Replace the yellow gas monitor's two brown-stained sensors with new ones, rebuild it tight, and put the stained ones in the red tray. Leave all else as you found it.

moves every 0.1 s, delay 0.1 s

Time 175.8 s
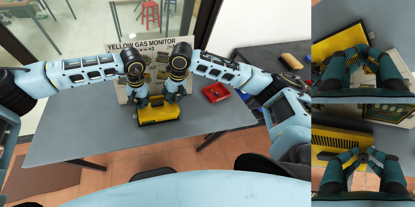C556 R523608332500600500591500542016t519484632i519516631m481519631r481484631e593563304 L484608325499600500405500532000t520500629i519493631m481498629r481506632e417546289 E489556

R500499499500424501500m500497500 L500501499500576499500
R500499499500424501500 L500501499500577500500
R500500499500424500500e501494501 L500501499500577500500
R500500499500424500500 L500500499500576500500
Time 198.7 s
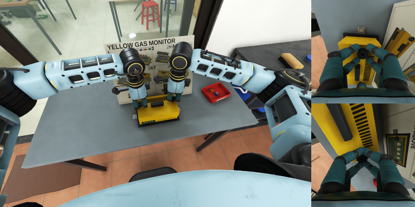C556 R523608332500600500523500597000t520496629i519502629m481507631r481497630e593560304 L485608325500600500466500594014t519515631i519485631m481485631r481515631e417545289 E489556

R498499498501576500500 L499500498500424500500
R499499499500575500500 L499500499500425500500
R499499499500565500500m500470480r500523483e498503500 L499500499500435500500
R499499500500552500500r500522484 L499500499500449500500
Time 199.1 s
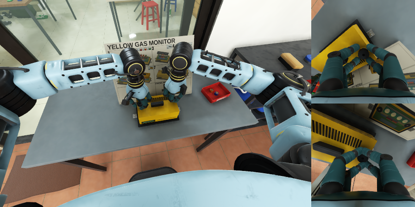C556 R523608332500600500589500545000t520494630i519503629m481508631r481502628e593562304 L485608325500600500406500534014t519515631i519485631m481485631r481515631e417545289 E489556

R499500499500535500500r500520486 L499500499500465500500
R498500499500523500500m500467478 L499499499500478500500
R497500500 L499499500500488499500
hold
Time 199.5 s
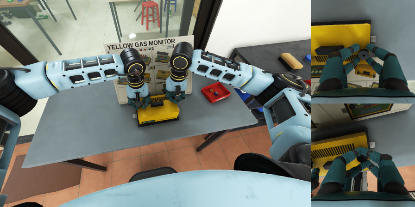C556 R523608332500600500600500497000t520495630i519502629m481511633r481504626e593563304 L484608325499600500401499485014t519515631i519485631m481485631r481515631e417546290 E489556

hold
hold
R497500500501500500500
L498500499
Rt499515491i500482487m500469481r500514490 L498500499500501500500t500495500i500504500m500505500r500495500
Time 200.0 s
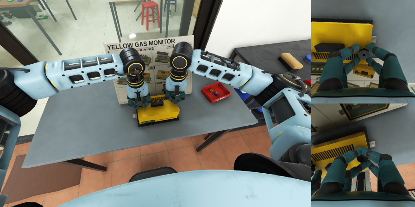C556 R523608333500600500600500493000t520495630i519501628m481512633r481505626e592563304 L484608326500600500402500480014t519515631i519485631m481485631r481515631e417546290 E489556

R497500500500500500500t499499497i500500497m500488492r500495500 L498500499500502500500
Rt499479501i500524503m500512498r500471505 L499500499500504500500t500495500i500504500m500505500r500495500
R497499500t499473502i500532504m500521499r500462506 L499500499500507500500t500494500i500504500m500506500r500495500
R497495500t499471502i500535504r500459507 L499500499500514500500t500495500i500504500m500505500r500495500
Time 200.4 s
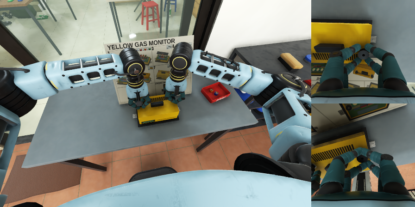C556 R523608332500600500600500492000t519491629i519503627m481514631r481504624e592563304 L484608326500600500402500482006t519510631i519488631m481489631r481511631e417546289 E489556

R498492501t500486500i500520501m500514500r500458505 L499500500500523500500t500495500i500504501m500506500r500494500
R500481499t500496500i500508500r500485501 L499500499500537500500t500499500i500504501r500494500
R503469497500498500500i500501500r500498500 L500499498500552500500i500505500
R510460494500494500500i500499500 L499499499500565500500t499492496i500512494m500512494r500488494
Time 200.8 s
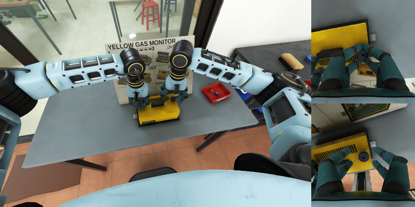C556 R523605333500600500600500493053t518465631i519534631m481532631r481464631e593562304 L485608325500600500400500506000t519505631i519491632m481494632r481507632e418546289 E489556

R520458491500488500500t500501500e516480495 L499499499500571500500t499483492i500523487m500524486r500476486
R534462487500481500500r500502500e529473486 L500499499500574500500t499477487i500530479m500532478r500468478
R547468482500474500500e539475475 L500499499500574500500
R555474479500470499500e544479466 L500499499500574500500t500480488
